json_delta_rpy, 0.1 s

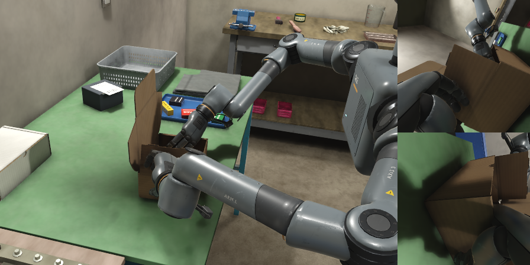R 612 -75 886, 64 6 -76, -2 100 7, 6, tips 16 37 123, 25 61 123, 6 59 125, -14 61 120. L 601 200 967, 55 -40 -73, -4 86 -50, 45, tips 16 -16 123, 26 -77 125, 6 -78 124, -15 -78 121. Base. Camera 380 963 1548, 14 -86 -49, -98 -18 5

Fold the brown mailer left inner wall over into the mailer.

{"right": {"grip": 0.00}, "left": {"position": {"x": 0.8, "y": -12.8, "z": -7.2}}}
